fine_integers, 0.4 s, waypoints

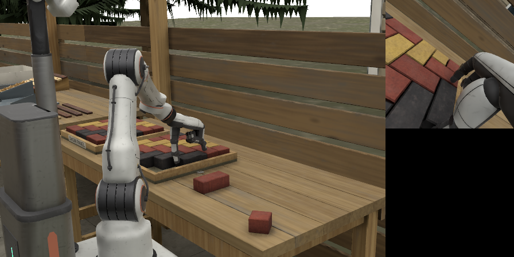R 570 398 69, 17 0 -99, 99 1 17, 80, tips 22 -2 177, 22 134 179, 9 64 89, -13 61 80, -32 59 73. Base. Camera -478 -1096 630, 56 79 -25, 81 -59 -3
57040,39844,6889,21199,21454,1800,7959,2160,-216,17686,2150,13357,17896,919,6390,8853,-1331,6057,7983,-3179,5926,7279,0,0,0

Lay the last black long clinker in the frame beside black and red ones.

56782,38909,9669,21276,21753,1291,7562,2158,283,17786,2150,13557,17896,922,6393,8844,-1430,6058,7980,-3148,5924,7300,1,-9,-1
